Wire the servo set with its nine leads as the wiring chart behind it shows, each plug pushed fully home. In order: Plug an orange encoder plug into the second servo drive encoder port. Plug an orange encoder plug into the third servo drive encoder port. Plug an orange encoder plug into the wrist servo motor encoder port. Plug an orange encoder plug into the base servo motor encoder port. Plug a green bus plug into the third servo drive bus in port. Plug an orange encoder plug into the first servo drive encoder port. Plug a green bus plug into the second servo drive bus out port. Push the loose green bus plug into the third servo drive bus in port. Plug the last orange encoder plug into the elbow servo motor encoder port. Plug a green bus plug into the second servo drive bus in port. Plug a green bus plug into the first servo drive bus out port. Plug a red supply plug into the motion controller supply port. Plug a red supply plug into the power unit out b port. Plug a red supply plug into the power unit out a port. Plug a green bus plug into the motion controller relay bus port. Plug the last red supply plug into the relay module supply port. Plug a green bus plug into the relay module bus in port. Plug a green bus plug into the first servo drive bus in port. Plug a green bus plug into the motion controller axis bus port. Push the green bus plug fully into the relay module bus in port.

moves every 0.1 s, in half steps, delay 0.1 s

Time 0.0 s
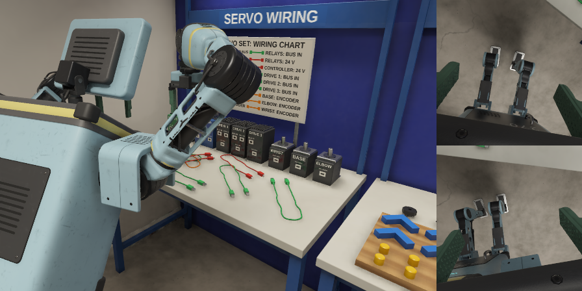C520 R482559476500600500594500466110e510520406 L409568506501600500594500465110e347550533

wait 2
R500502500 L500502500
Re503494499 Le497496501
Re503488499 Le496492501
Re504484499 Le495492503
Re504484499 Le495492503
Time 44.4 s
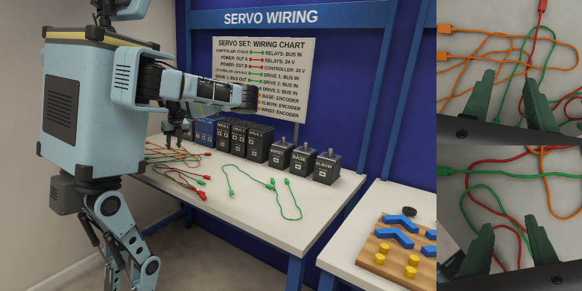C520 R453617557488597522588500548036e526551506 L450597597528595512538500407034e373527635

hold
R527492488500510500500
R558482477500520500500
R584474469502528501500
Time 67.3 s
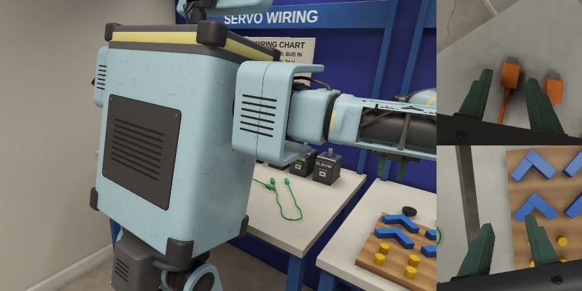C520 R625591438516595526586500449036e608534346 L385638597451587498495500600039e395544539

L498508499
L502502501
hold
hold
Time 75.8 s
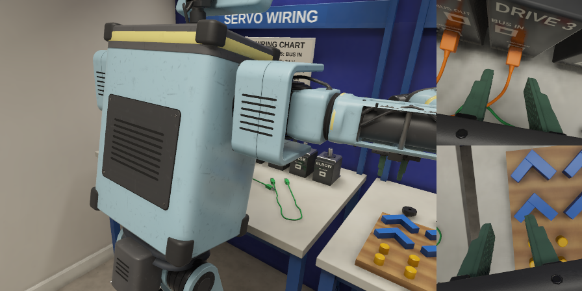C520 R625591438516595526586500449036e608534346 L536615571532586540579499439039e450538551

L383490535500450500500e423492502
L379504547499446502500e427500497
L376510550499444502500e430504494
L378508550500444500500e433502493
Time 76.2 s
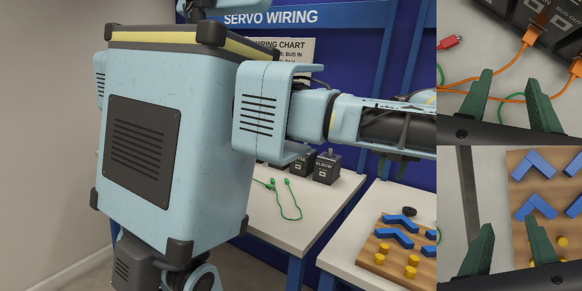C520 R625591438516595526586500449036e608534346 L510614579514586549596499472039e433536552

L379510549500446500500e438502490
L381508549499446502500e443502488
L381506547499446502500e447502487
L380510545500446500500e450504486
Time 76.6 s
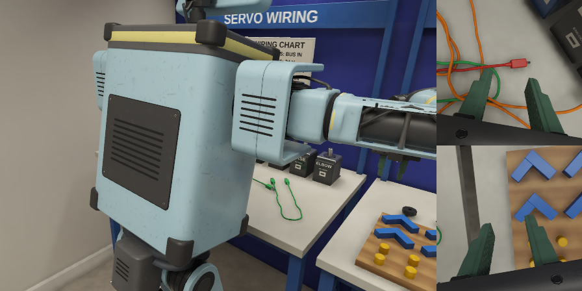C520 R625590438516595526586500449036e608534346 L484616590494586550599499514039e419537550

L380508545500446500500e454504485
L381504547500446500500e462502488
L380510545499446502500e466504487
L383508544501446503500e474504489
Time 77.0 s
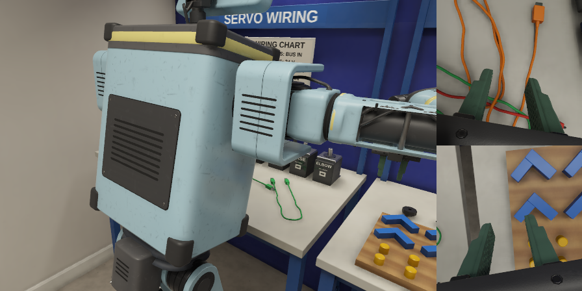C520 R625591438516595526586500449036e608534346 L457618600474587542585500553039e409537547

L382504545502446501500e480502491
L381510541500446500500e485506493
L383506544500446500500e495506496
L388510541500448500500e506510502
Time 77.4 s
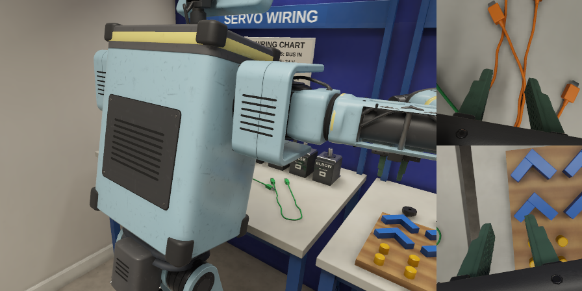C520 R625591438516595526586500449036e608534346 L431619610459587528556499583039e404539545

L400526536500454500500e519520506
L419542528500466500500e529528509
L449548519502482501500
L479550508
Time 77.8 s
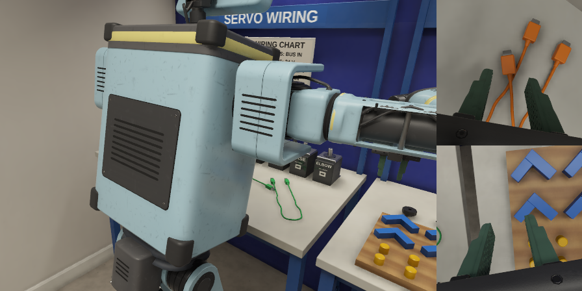C520 R625591438516595526586500449036e608534346 L410626617453587514528500596039e407543546

L497532503
hold
hold
hold
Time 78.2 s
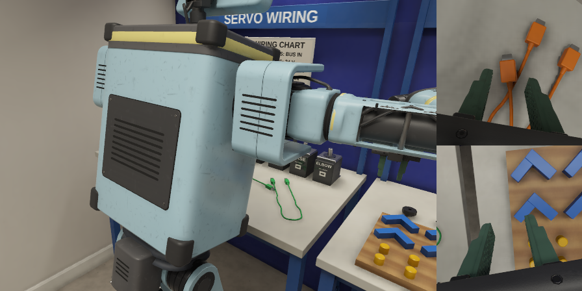C520 R625591438516595526586500449036e608534346 L409632617453587514527499596039e411547546

L494512498516496497500
L489524496532492492500
L485536499528494492500
L488538504516496495500
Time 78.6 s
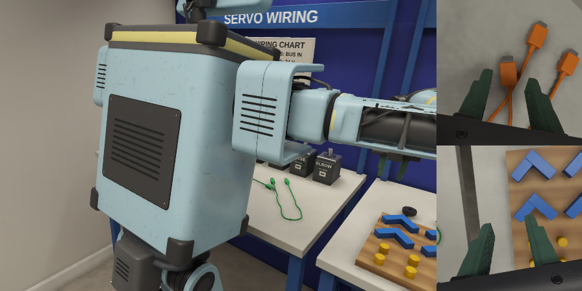C520 R625591438516595526586500449036e608534346 L407635617455586525524484596039e406546545

L496528505
L501512504503500499461
hold
hold
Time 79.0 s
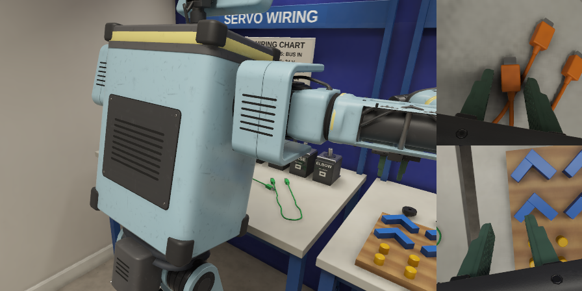C520 R625591438516595526586500449036e608534346 L407640618456585529522479595029e406549544

L498500499
L500498500
L500480500
L503460499
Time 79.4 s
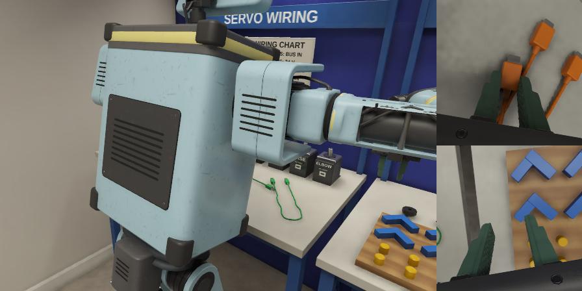C520 R625591438516595526586500449036e608534346 L406640618456585529522479595020e406549544

L507446498
L509446497
L507466498
hold
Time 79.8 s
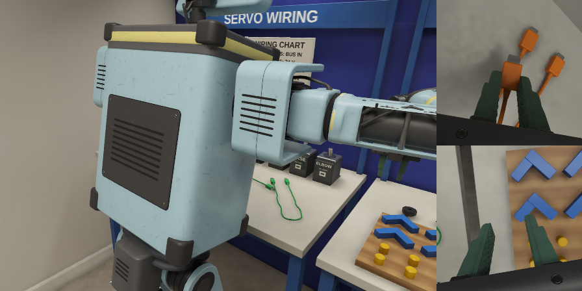C520 R625591438516595526586500449036e608534346 L408629618456585529522479595020e401544543

hold
hold
hold
L520482485500508500500
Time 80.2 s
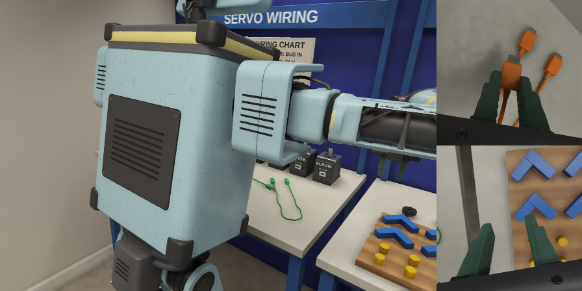C520 R625591438516595526586500449036e608534346 L408628618456585529522479595020e400543542

L542462469498518499500e469472486
L561442455497524501500
L573432444497530501500
L581428440496532501500
